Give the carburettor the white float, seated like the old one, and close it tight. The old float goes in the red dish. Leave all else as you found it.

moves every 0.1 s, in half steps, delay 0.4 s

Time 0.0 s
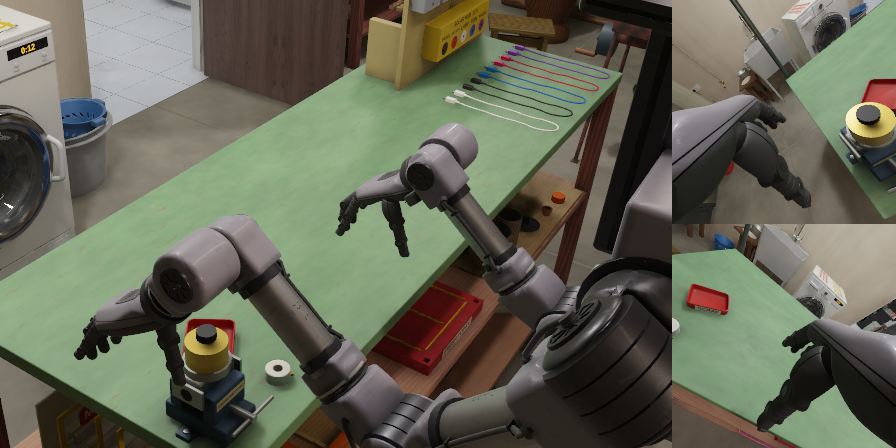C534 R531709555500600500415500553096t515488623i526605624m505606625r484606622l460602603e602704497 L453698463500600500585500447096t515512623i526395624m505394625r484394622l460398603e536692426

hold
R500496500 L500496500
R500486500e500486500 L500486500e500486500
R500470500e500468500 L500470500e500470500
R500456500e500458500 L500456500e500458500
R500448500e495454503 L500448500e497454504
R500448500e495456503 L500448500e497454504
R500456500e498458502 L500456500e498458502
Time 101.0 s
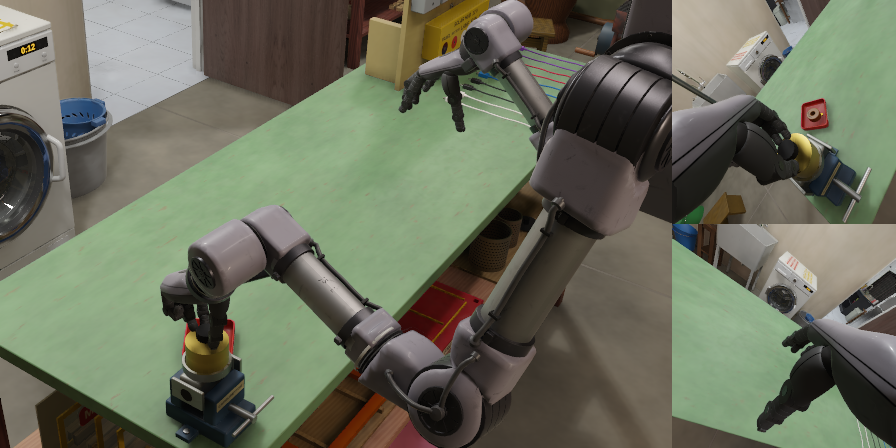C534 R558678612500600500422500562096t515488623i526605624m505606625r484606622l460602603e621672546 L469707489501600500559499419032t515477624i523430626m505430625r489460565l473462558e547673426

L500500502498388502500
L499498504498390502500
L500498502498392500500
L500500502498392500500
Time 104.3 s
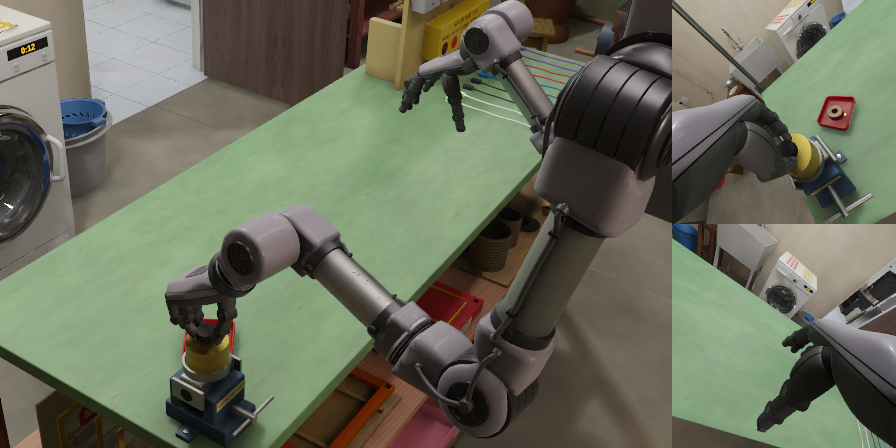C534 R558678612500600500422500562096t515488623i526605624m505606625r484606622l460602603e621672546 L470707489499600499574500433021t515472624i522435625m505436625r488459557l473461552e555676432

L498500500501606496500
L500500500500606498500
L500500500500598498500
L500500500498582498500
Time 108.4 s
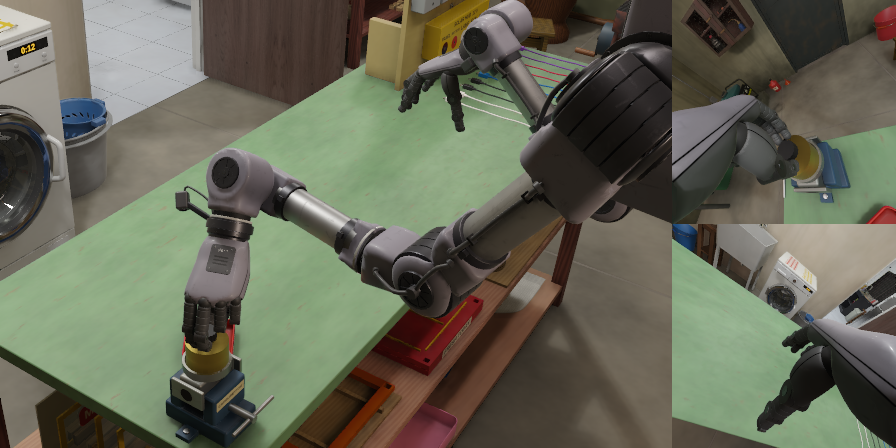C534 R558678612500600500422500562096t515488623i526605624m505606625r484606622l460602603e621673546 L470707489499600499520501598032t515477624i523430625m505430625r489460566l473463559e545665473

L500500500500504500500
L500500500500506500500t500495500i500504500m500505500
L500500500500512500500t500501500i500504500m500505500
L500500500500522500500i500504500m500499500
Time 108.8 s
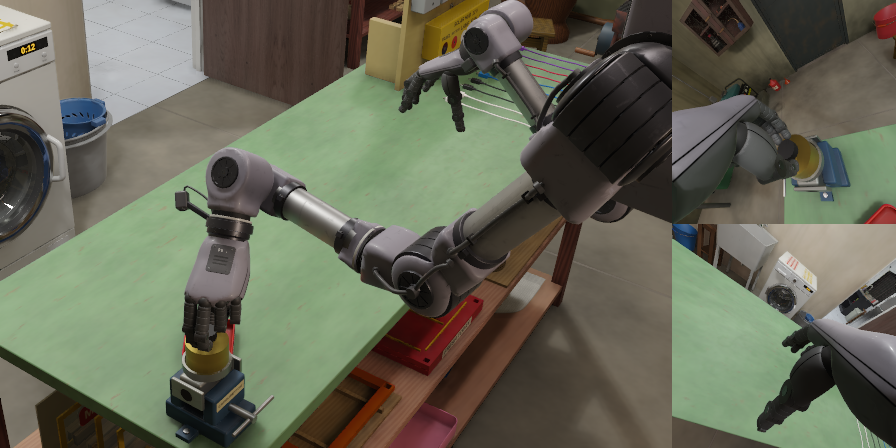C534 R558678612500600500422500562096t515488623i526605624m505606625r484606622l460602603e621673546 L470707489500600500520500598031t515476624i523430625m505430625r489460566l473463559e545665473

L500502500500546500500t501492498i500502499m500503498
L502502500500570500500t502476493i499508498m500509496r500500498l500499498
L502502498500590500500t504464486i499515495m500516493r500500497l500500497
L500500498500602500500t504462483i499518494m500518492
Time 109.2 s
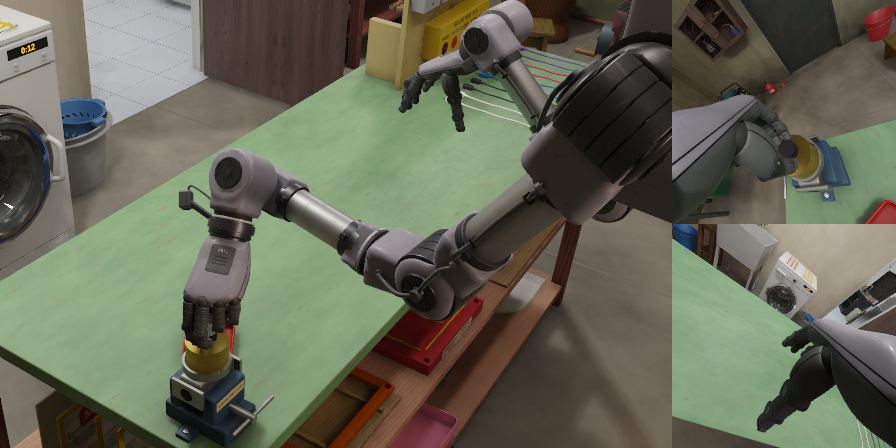C534 R558678612500600500422500562096t515488623i526605624m505606625r484606622l460602603e621672546 L470707489500600500525500597024t515473625i522434625m505435626r489460566l473463559e546666472

L500500498500608500500i499519493m500519492r500500497l500500498
L498500498500606500500r500500497l500500498
L498500498502606500500l500500498
L498500498502606500500t505463483r500500497l500500498
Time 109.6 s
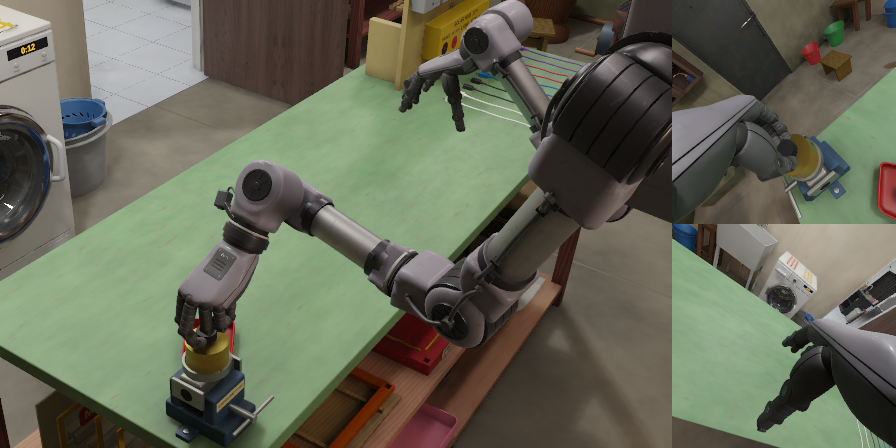C534 R558678612500600500422500562096t515488623i526605624m505606625r484606622l460602603e621672546 L470707489501600500573500568020t515471624i522435625m505435625r489460564l473462557e556671467

L498500498502610500500
L498500498502608500500r500499497l500499498
L496500497502606500500
L496502499500608500500
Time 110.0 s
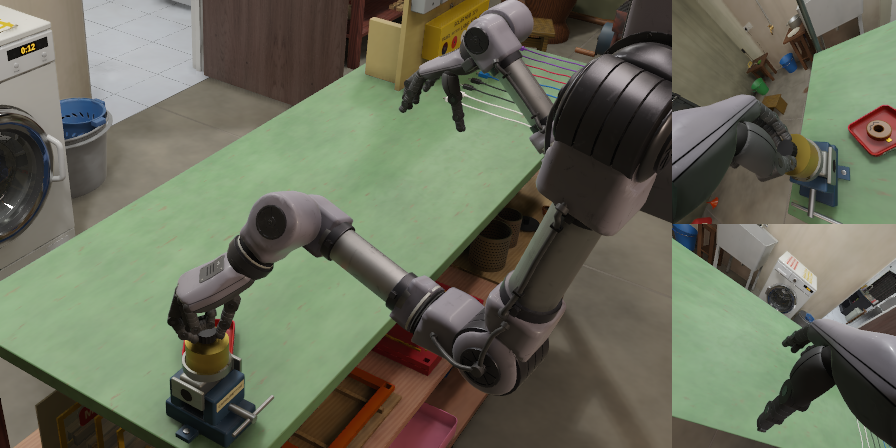C534 R558678612500600500422500562096t515488623i526605624m505606625r484606622l460602603e621672546 L470707489501600500600499497020t514470624i522436625m505436625r489460560l473462555e563677452

L496500499500610498500r500499499l500499499
L498500500500606498500
L498502500500606498500
L498500500501608496500r500499499l500499499
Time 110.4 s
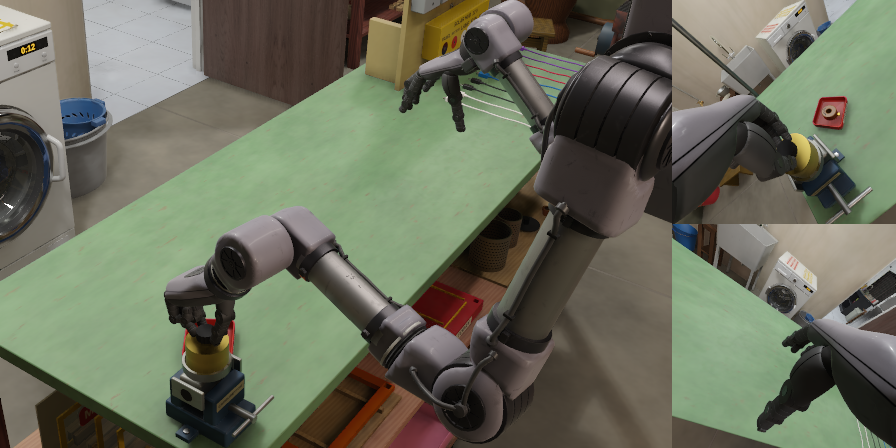C534 R558678612500600500422500562096t515488623i526605624m505606625r484606622l460602603e621672546 L470707489499600499567500426020t514470624i522436625m505436625r488459557l473462553e555676432

L498500500501608496500
L498500502500606498500
L498500502500596498500
L500500502500582498500
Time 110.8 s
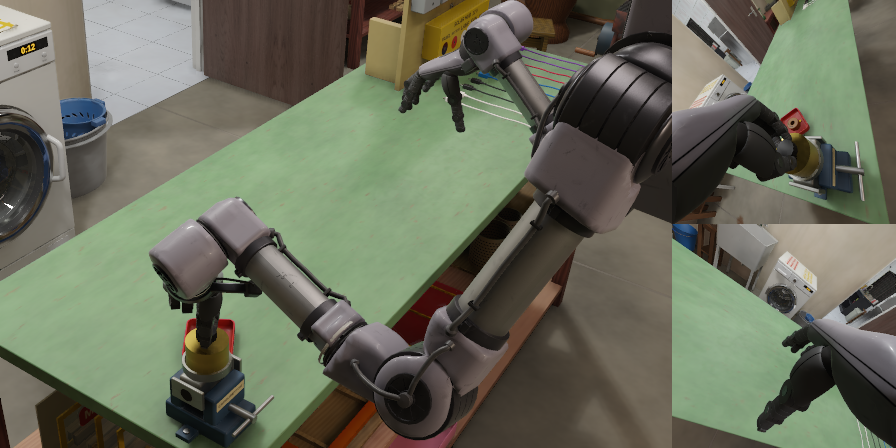C534 R558678611500600500422500562096t515488623i526605624m505606625r484606622l460602603e621673546 L470707489499600499495499400019t514470624i522436625m505436625r488458556l472461552e537669425

L500500502498552498500
L500500502498520498500
hold
hold
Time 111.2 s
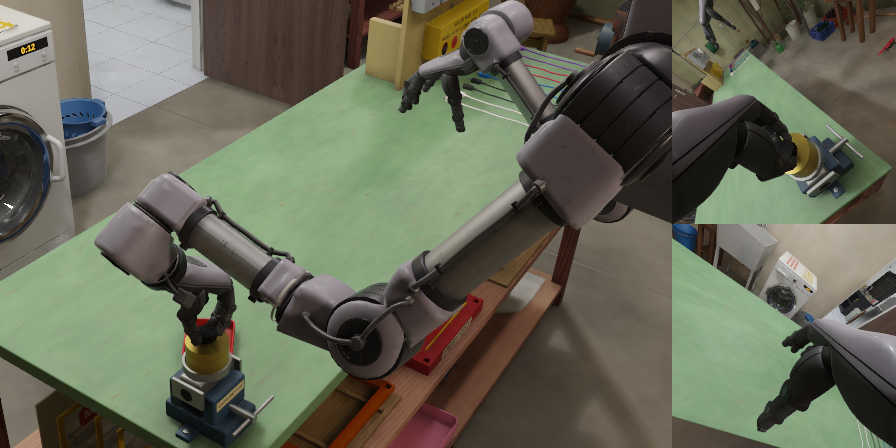C534 R558678611500600500422500562096t515488623i526605624m505606625r484606622l460602603e621673546 L470707489499600500435499424019t514470624i522436625m505436625r488457556l472460551e524662439

Lt504471488i499514495m500514494
Lt501490498i500505499m500505499
L502500502500498500500t500501500i500499500m500499500
L502500502500496500500
L500500500498492500500i500499500
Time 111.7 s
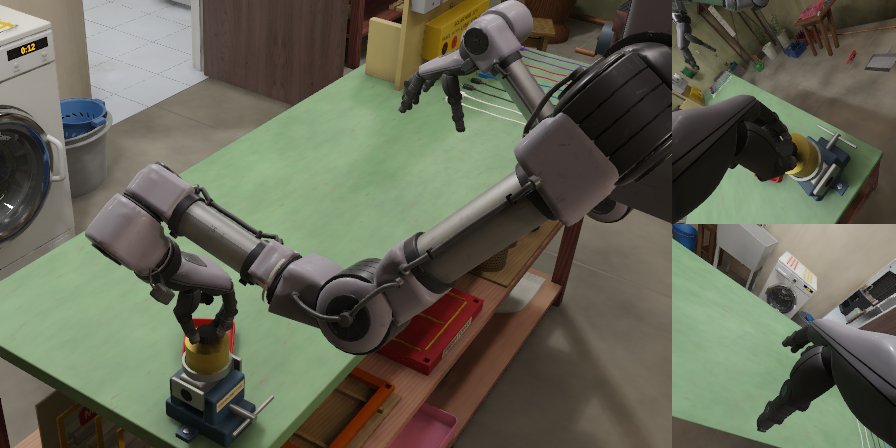C534 R558678611500600500422500562096t515488623i526605624m505606625r484606622l460602603e621673546 L470707489500600500419500441019t514470624i522436625m505436625r488457556l472460551e521659446

L500500500498484498500t500500499i500499500m500499500
L500502500500460500500t500502500i500497500m500497500
L500502500500432500500t500505500i501494500m500495500r500501503l500501502
L500502498500408500500m500496500r500502506l501502505
L500500498502396500500t501502500i500497500m500498500r500503507l501502506
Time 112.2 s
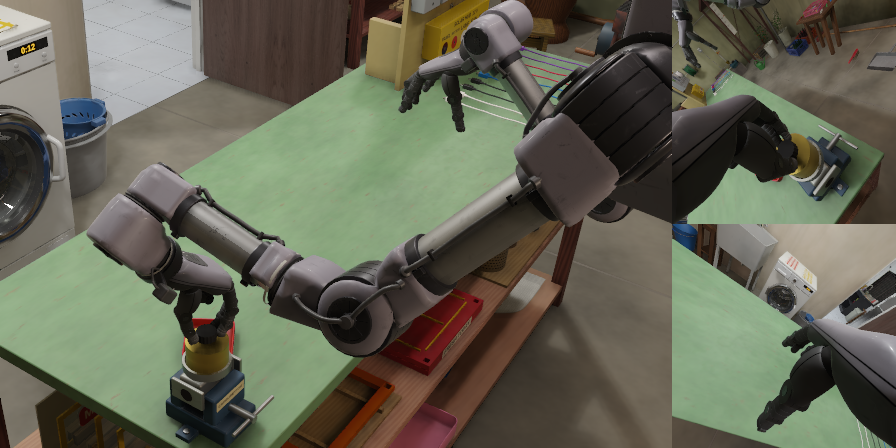C534 R558678612500600500422500562096t515488623i526605624m505606625r484606622l460602603e621673546 L470707489499600500421499439024t514473625i522434625m505434625r488457556l472460551e521659446

L502500500502392500500i500500501r500501506l500501505
L502500500502388500500i500502500r500500504l500500504
L502500500502392500500t500499500r500500503l500500502
L500500500502392502500
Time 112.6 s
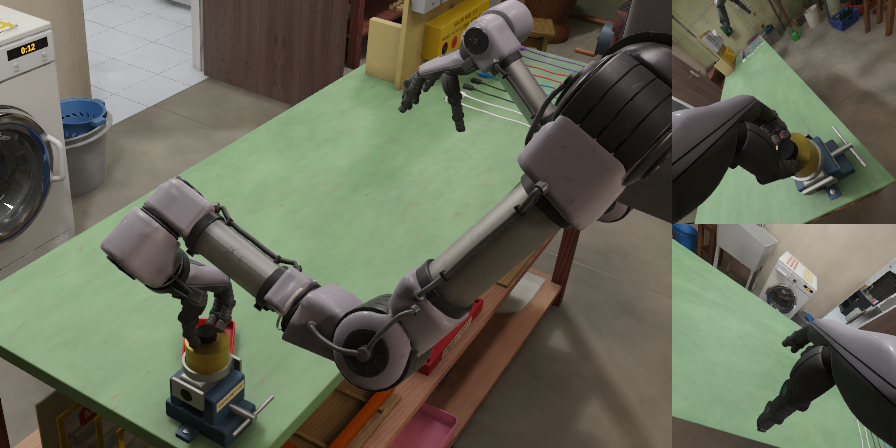C534 R558678612500600500422500562096t515488623i526605624m505606625r484606622l460602603e621673546 L469708489500600499456499410033t514477624i523429625m505430625r488459558l473461553e527664434

L500500502500390502500
L502500502500388502500
L500500500500390502500
L500500500498392502500
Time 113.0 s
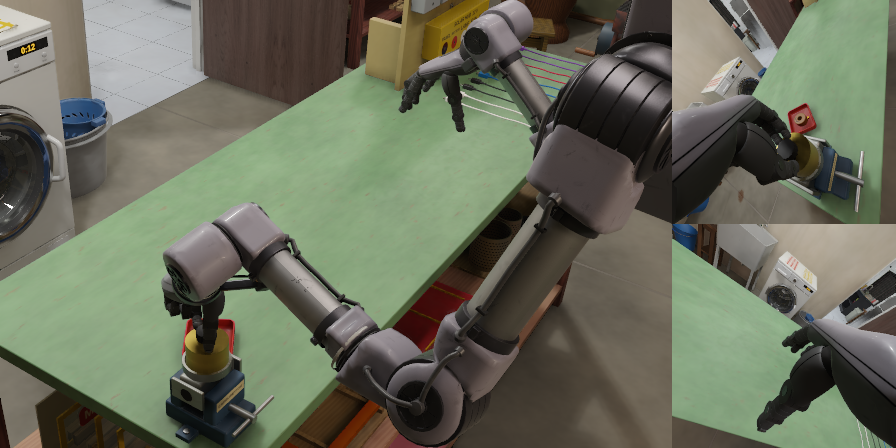C534 R558678612500600500422500562096t515488623i526605624m505606625r484606622l460602603e621672546 L470708489501600499524499403033t515477624i523429625m505430625r489460565l473462559e543671424

L500498500498390502500
L502498502498390502500
L500500502498390500500l500500501
L500500502498388500500
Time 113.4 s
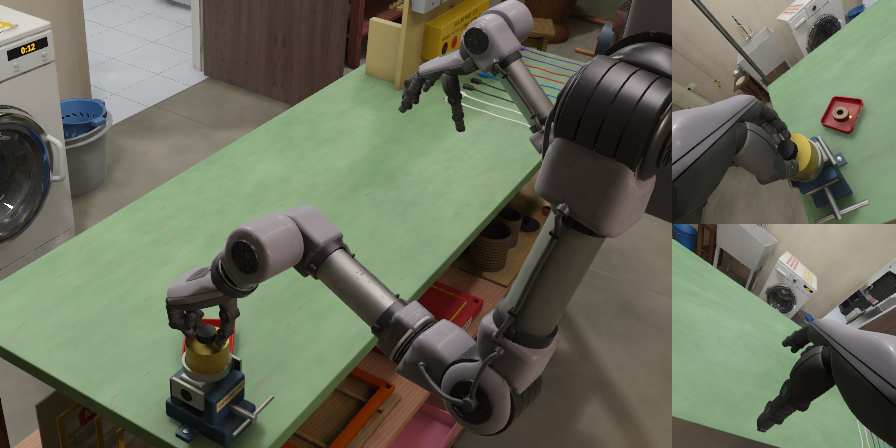C534 R558678612500600500422500562096t515488623i526605624m505606625r484606622l460602603e621673546 L470708489501600501587500450032t515477624i523430625m505430625r489460566l473462559e560677438

L500498502498388502500
L500498502496390499500
L500498500496402499500
L498496500498416500500
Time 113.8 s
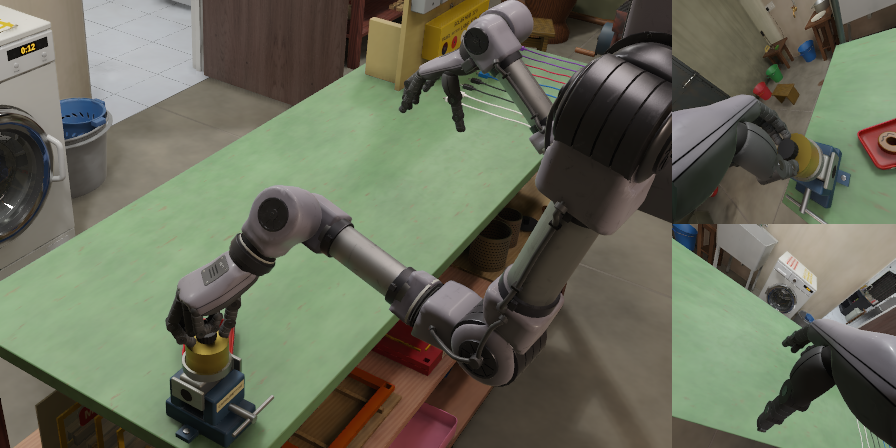C534 R558678612500600500422500562096t515488623i526605624m505606625r484606622l460602603e621673546 L470708489500600501596500526032t515477624i523430625m505430625r489460566l473462559e562675457

L500498498498448500500
hold
hold
hold
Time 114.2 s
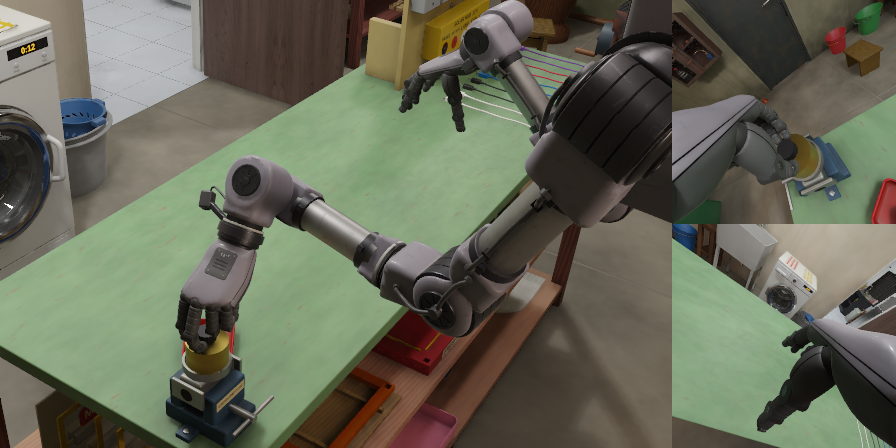C534 R558678612500600500422500563096t515488623i526605624m505606625r484606622l460602603e621673546 L470708489500600500542500591032t515477624i523430625m505430625r489460566l473462560e550668470

Lt500498500i500501500m500502500
L500500500500502500500t500495500i500504500m500505500
L500500500500504500500
L500500500500506500500t500495500i500504500m500505500
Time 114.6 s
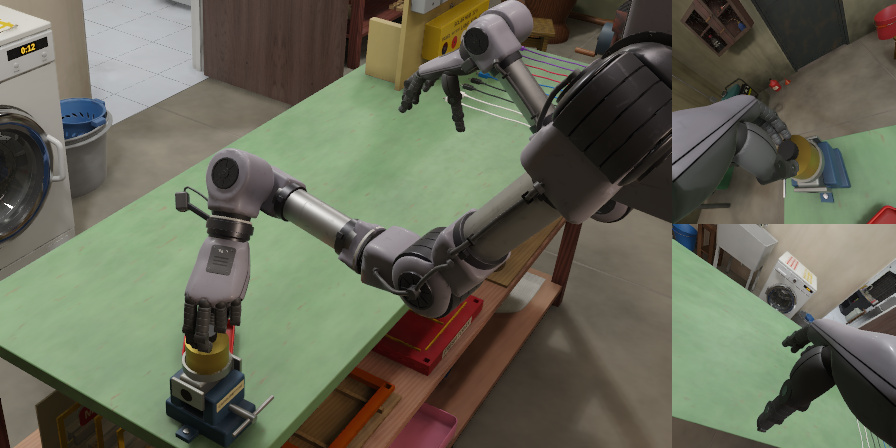C534 R558678612500600500422500562096t515488623i526605624m505606625r484606622l460602603e621673546 L470707489500600500520500598032t515477624i523430625m505430625r489460566l473462560e545665473

L500500500500512500500t500501500i500504500m500505500
L500500500500522500500i500504500m500505500
L500502500500546500500t500493498i500502499m500503499l500500499
L502502500500570500500t502476493i499508497m500508496r500499498l500500498
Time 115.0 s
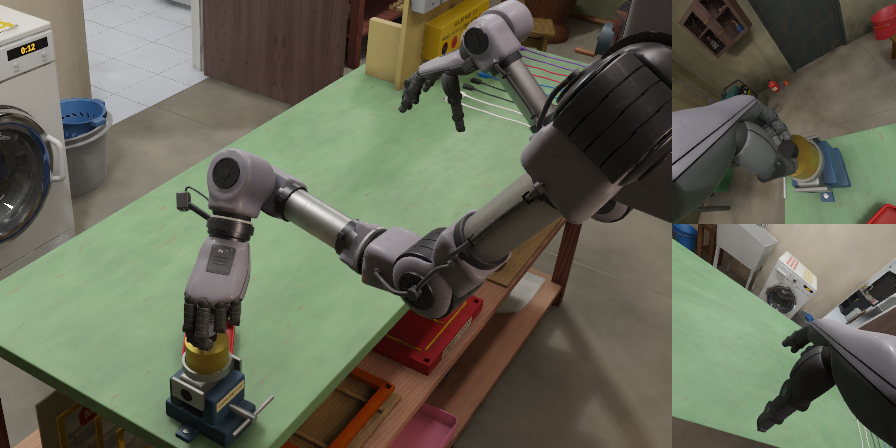C534 R558678612500600500422500562096t515488623i526605624m505606625r484606622l460602603e621673546 L470707489500600500521500598025t515474625i522433625m505434625r489460566l473462560e545665473

L502502500500588500500t504463486i499515495m500514493r500500497l500500497
L500500500500602500500t504461483i499518494m500517492r500500497
L500500498500608500500t503463483i498519493m500518491r500500497l500500498
L498500498502610500500r500500497l500500498
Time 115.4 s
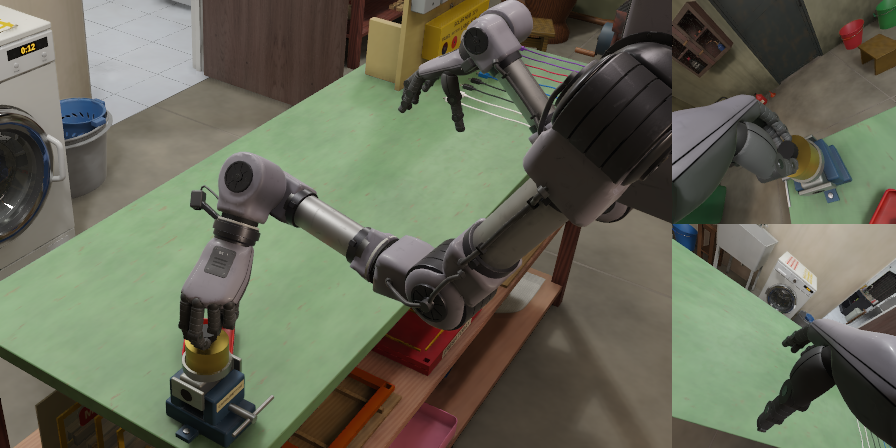C534 R558678612500600500422500562096t515488623i526605624m505606625r484606622l460602603e621672546 L469707489500600500546500589022t515474624i522435625m505437625r489460566l473462559e549668471

L498500498502608500500r500500497l500500498
L498500500500606500500r500500497l500500498
L498500500500606500500
L498500500502608500500t502464483r500499497l500499498
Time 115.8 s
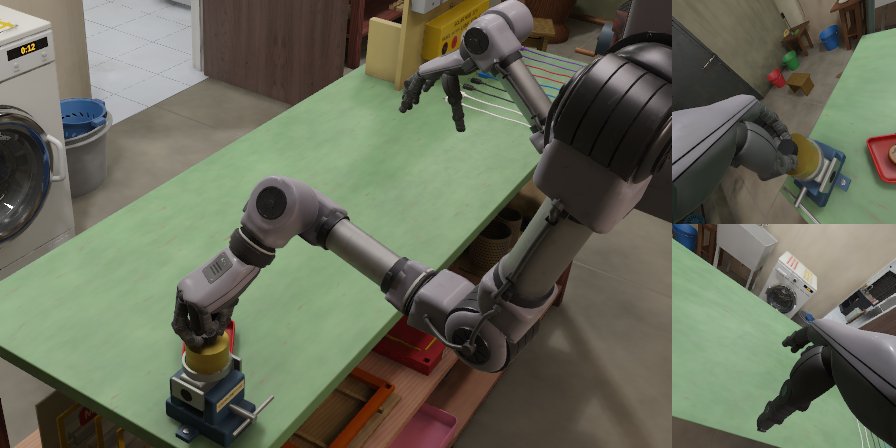C534 R558678612500600500422500562096t515488623i526605624m505606625r484606622l460602603e621672546 L470708489500600500594500535019t516470624i522435625m505437625r489460562l473462556e562675460

L498500500502608498500
L500500502500604498500
L500500502500486500500t497464483i498521492m500516492r500499499l500499498
hold
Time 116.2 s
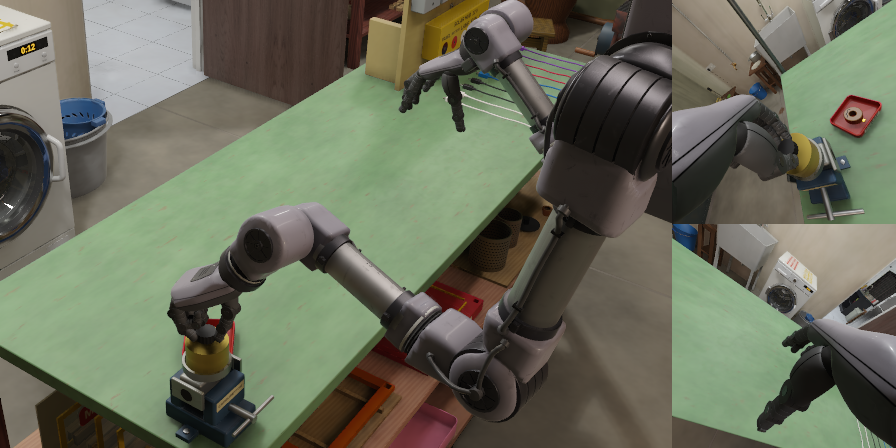C534 R558678611500600500422500562096t515488623i526605624m505606625r484606622l460602603e621672546 L470708489500600499591500458019t518470624i522435625m505438625r489460558l473462554e561677442

Lt495464483r500498499
hold
hold
L498500500500514500500
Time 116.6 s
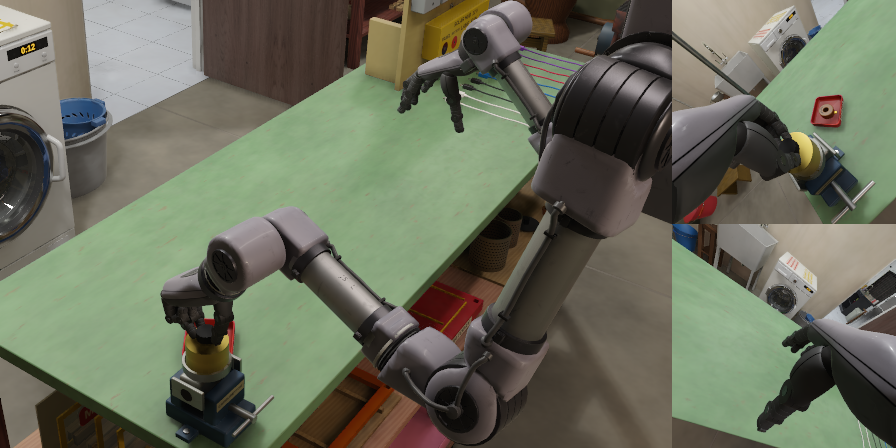C534 R558678611500600500422500562096t515488623i526605624m505606625r484606622l460602603e621672546 L470708489499600499577500436018t518470624i522435625m505438625r488458556l472461552e553675430

L498500500500528500500
L498500500500534500500
L500500500500498500500
hold
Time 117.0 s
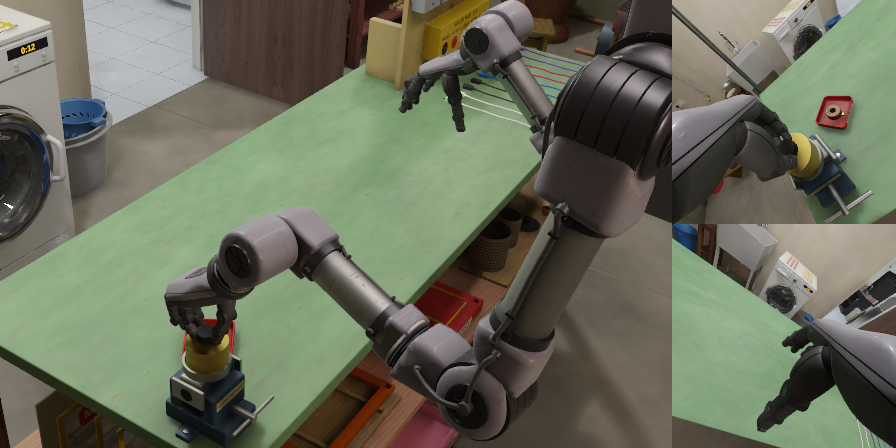C534 R558678612500600500422500562096t515488623i526605624m505606625r484606622l460602603e621673546 L470708489499600499579500438019t516470624i522435625m505437625r488457555l472460551e556676433

Lt496464483l500499500
hold
hold
Lt499468486i499518494m500516493
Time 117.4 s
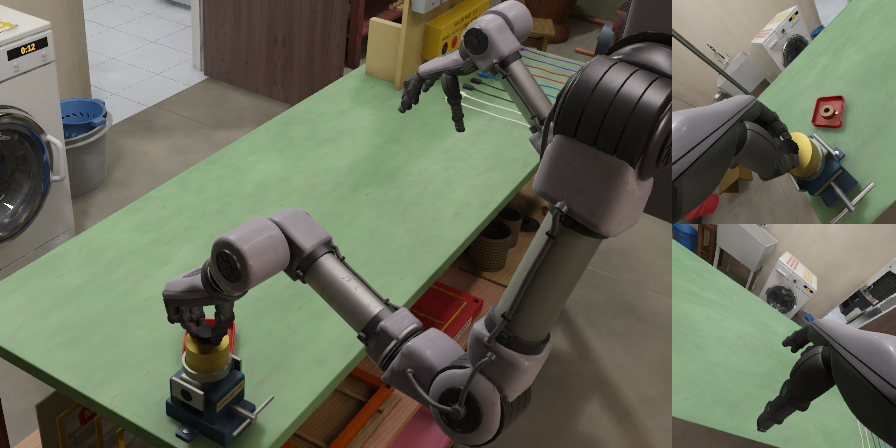C534 R558678611500600500422500562096t515488623i526605624m505606625r484606622l460602603e621673546 L470707489499600499571500430018t519470624i522435625m505438625r488457555l472460551e554676430

Lt498485495i499508498m500507497
Lt500501500i500499500m500501500
Lm500499500
hold
Lt499500500i500499500m500499500
Lt499501500i500499500m500498500
Lt498506500i501495500m500494500r500501502l500501501
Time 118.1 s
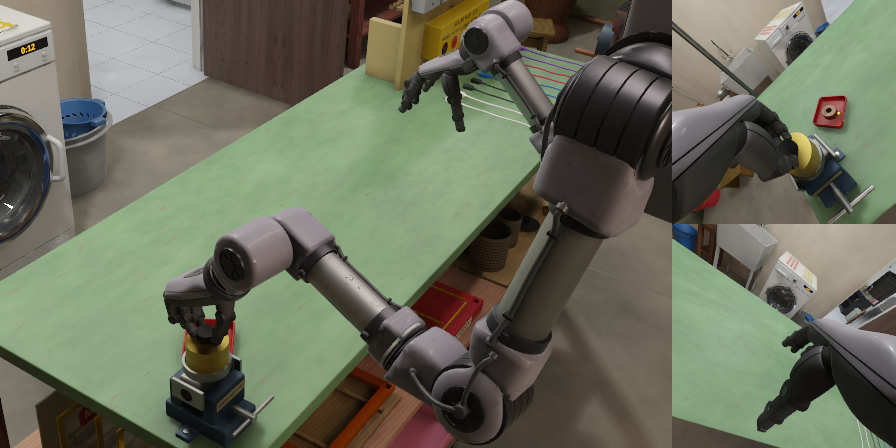C534 R558678612500600500422500562096t515488623i526605624m505606625r484606622l460602603e621673546 L470707489499600499574500432021t518471624i522434625m505437625r488457555l472460551e555676431

Lt497510500i501491500m500489500r500501505l500501504
Lt498511500i501489500m500486500r500501505l500501504
Lt499510500i501489500m500488500r500501505l500501505
Lt499510500i501489500m500490500r500501505l500501504
Lt500508500i501492500m500493500r500501504l500501503
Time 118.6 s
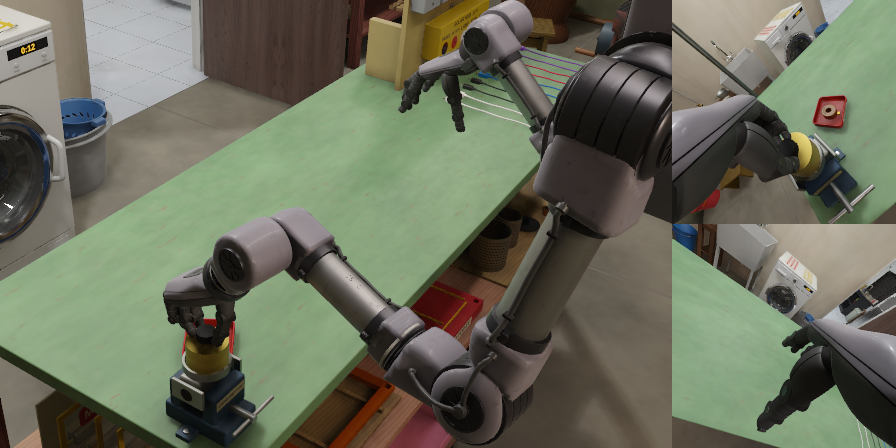C534 R558678612500600500422500562096t515488623i526605624m505606625r484606622l460602603e621673546 L470707489499600499573500432027t517474624i522431625m505434625r488457556l472460551e555676431

Lt500505500i500496500m500496500r500501503l500501502
Li500499500r500501502
Li500501500
hold
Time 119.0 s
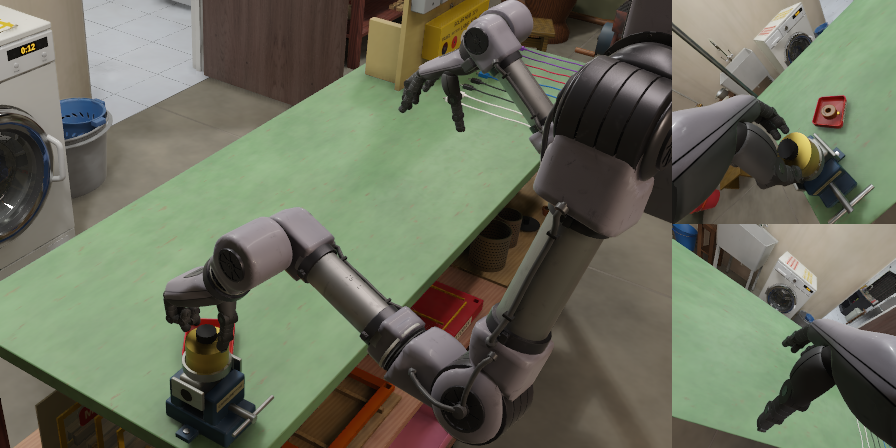C534 R558678612500600500422500562096t515488623i526605624m505606625r484606622l460602603e621673546 L470708489499600499573500432054t515487624i524417625m505418625r489459562l473461557e555676431

hold
Li500501500
L500492500
L500482500
L500466500
L503450496
L510440492
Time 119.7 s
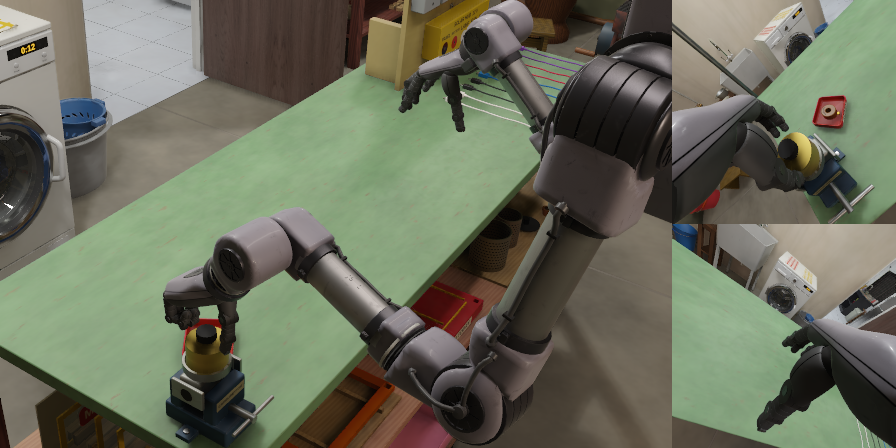C534 R558678612500600500422500562096t515488623i526605624m505606625r484606622l460602603e621673546 L470708489499600499573500432063t515492624i524414625m505415625r489460566l473462559e555676431

L515436487500500498500
L515448487
L512466490
L507482495500500498500
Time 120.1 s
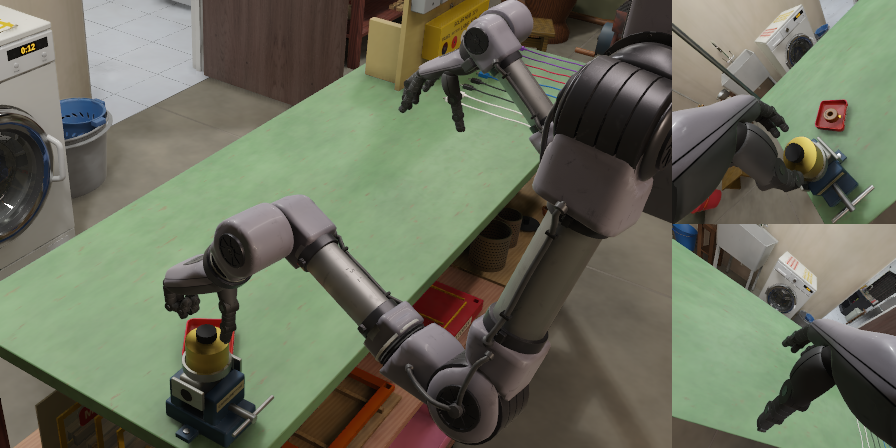C534 R558678612500600500422500562096t515488623i526605624m505606625r484606622l460602603e621673546 L470702489499600499573500432062t515492624i524414625m505414625r489460566l473462559e553675430

L504492499
hold
hold
hold
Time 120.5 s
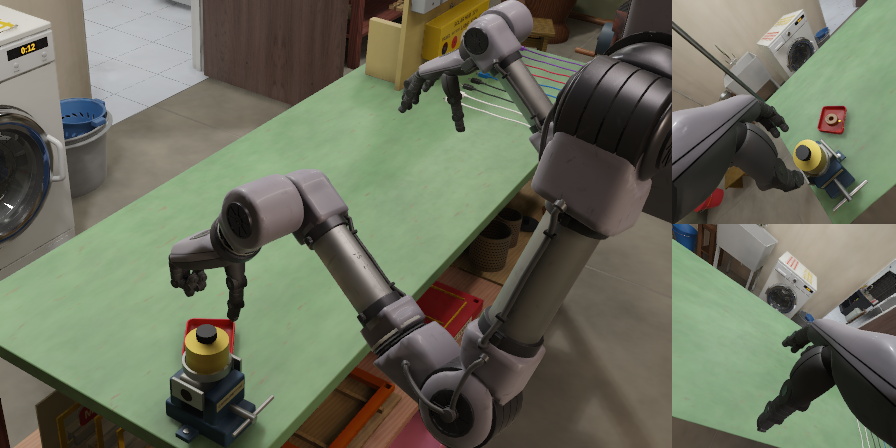C534 R558678612500600500422500562096t515488623i526605624m505606625r484606622l460602603e621673546 L473690486499600499573500432062t515492624i524414625m505414625r489460566l473462559e551674427

hold
hold
hold
hold
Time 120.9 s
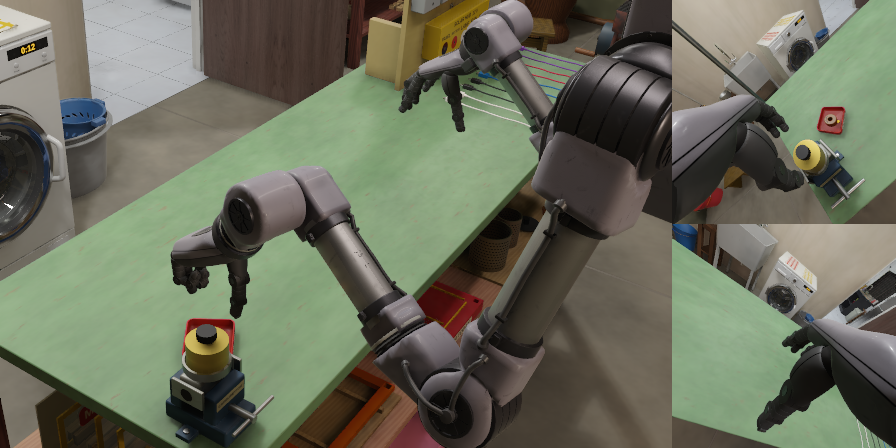C534 R558678612500600500422500562096t515488623i526605624m505606625r484606622l460602603e621673546 L474689486500600500573500432062t515492624i524414625m505414625r489460566l473462559e550674426

hold
hold
hold
hold
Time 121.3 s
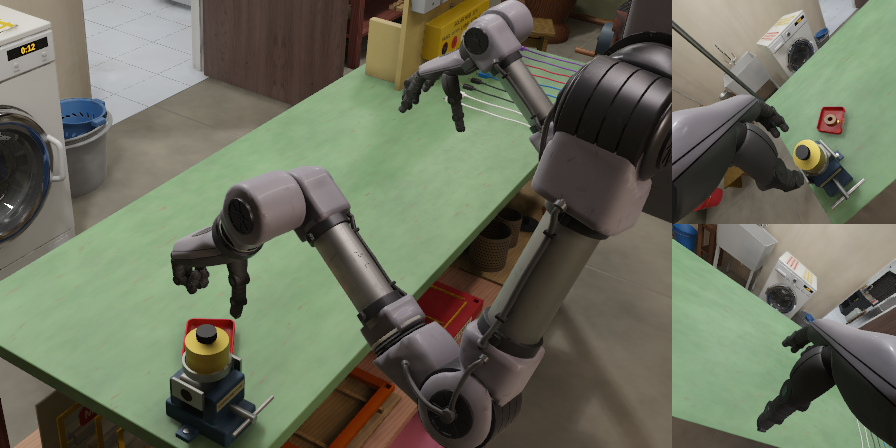C534 R558678612500600500422500562096t515488623i526605624m505606625r484606622l460602603e621673546 L474689486500600500573500432062t515492624i524414625m505414625r489460566l473462559e550674426

hold
hold
hold
hold
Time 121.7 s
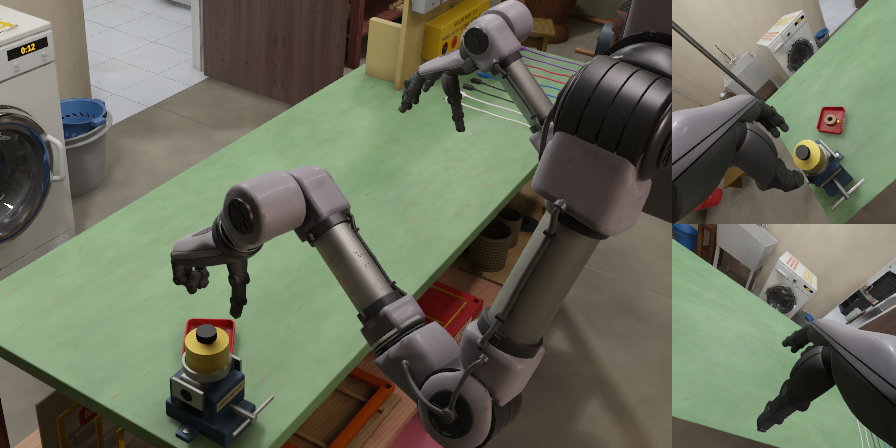C534 R558678612500600500422500562096t515488623i526605624m505606625r484606622l460602603e621673546 L474689486500600500573500432062t515492624i524414625m505414625r489460566l473462559e550674426

done
